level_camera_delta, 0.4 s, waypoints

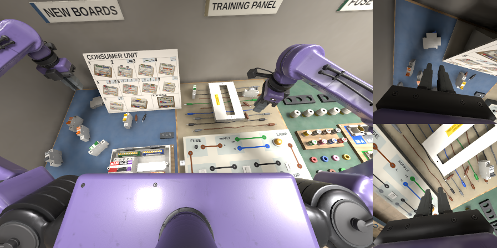R 296 430 290, 1 100 0, 36 0 93, 18. L -500 434 405, 0 100 -1, 98 0 18, 17. Base. Head 0 64. Camera 620, 0 90 44, 100 0 0

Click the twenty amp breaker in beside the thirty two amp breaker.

R501500501 L491504516500411501507 B500500501
